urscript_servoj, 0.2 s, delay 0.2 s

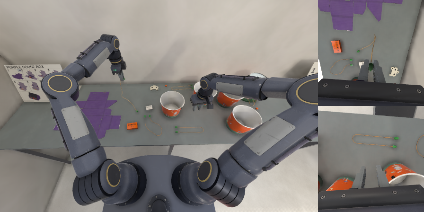R joints 26 29 33 106 -43 59 19, 442 -238 191, 0 0 -100, -18 98 0, 25. L joints 15 53 46 51 -54 93 -71, 619 238 284, 0 0 -100, 100 0 0, 10. Torso joints 573. Base. Head 0 54. Camera 47 0 777, 58 0 -81, 0 -100 0
servoj([0.4569, 0.5101, 0.5818, 1.8468, -0.7426, 1.0299, 0.3393]) # right
rq_move(198) # right
servoj([0.2672, 0.9287, 0.8017, 0.8875, -0.9458, 1.6273, -1.2429]) # left
rq_move(231) # left
set_torso([0.573])
set_base([0.000, 0.000, 0.0000])
set_head([-0.0016, 0.9498])

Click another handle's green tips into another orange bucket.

servoj([0.4769, 0.5304, 0.6326, 1.8451, -0.7731, 1.0515, 0.0616]) # right
servoj([0.4639, 0.9392, 0.7724, 1.0069, -0.9544, 1.4654, -1.3406]) # left
rq_move(255) # left
set_base([0.000, 0.000, 0.0001])
set_head([-0.0005, 0.9497])
